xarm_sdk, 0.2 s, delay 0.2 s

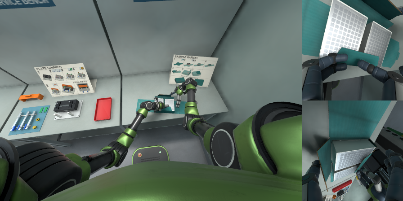R 538 -268 65, -44 46 -78, -90 -20 39, 126, tips 0 -85 140, 12 83 142, -12 83 142. L 480 -155 57, 23 -33 -92, 1 -94 34, 20, tips 0 19 129, 12 -18 131, -12 -19 130. Base. Camera 100 -10 892, 49 -6 -87, -12 -99 0
right.set_servo_cartesian([538.5, -267.7, 64.6, 153.4, 29.8, -91.5])
right.set_gripper_position(850)
right.move_thumb(0.0, -85.0, 140.1)
right.move_index(11.5, 82.6, 141.5)
right.move_middle(-11.5, 82.9, 141.6)
left.set_servo_cartesian([479.6, -155.4, 57.1, 159.9, -12.2, 5.0])
left.set_gripper_position(137)
left.move_thumb(0.0, 19.2, 129.4)
left.move_index(11.5, -18.0, 130.7)
left.move_middle(-11.5, -18.5, 130.5)
base.move(0.0, 0.0, 0.0)

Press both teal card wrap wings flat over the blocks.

right.set_servo_cartesian([512.0, -258.2, 64.9, 160.4, 30.0, -91.6])
right.move_thumb(0.0, -82.1, 141.5)
right.move_index(11.5, 82.3, 141.5)
right.move_middle(-11.5, 82.9, 141.7)
left.set_servo_cartesian([478.1, -154.4, 52.4, 159.8, -12.0, 5.0])
left.set_gripper_position(162)
left.move_thumb(0.0, 18.8, 129.6)
left.move_index(11.5, -18.5, 131.2)
left.move_middle(-11.5, -25.7, 134.5)
base.move(-0.1, 0.0, 0.0)
